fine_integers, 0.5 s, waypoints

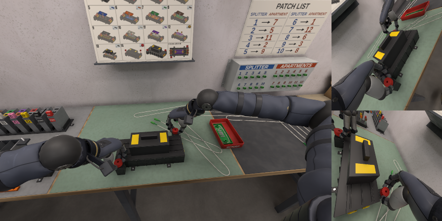R 508 -220 70, -1 0 -100, 81 58 -1, 20, tips 15 31 123, 24 66 125, 6 66 125, -10 40 61, -21 40 56. L 436 40 71, 0 1 -100, -73 69 0, 20, tips 16 -29 124, 24 -64 125, 6 -64 125, -10 -40 61, -21 -40 55. Base. Head -20 39. Camera 131 -30 519, 73 -27 -62, -35 -94 0
50767,-22013,7013,-14339,-27899,78,1976,1479,3087,12346,2425,6568,12471,635,6559,12507,-1005,3997,6120,-2084,3956,5559,43619,3955,7092,-12399,28848,94,1971,1593,-2929,12396,2433,-6369,12545,558,-6432,12456,-988,-4004,6142,-2097,-3977,5530,0,0,0,-3566,6748

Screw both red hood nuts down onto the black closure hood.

50790,-21857,7099,-24250,-19982,40,480,1710,4254,12057,2317,5952,12369,585,5549,12151,-998,4088,5731,-2133,4060,5236,43732,4080,7078,-31,31421,72,471,1542,-4622,11894,2271,-5345,12252,539,-5603,12160,-983,-4096,5682,-2138,-4086,5211,-5,0,-2,-3562,6749
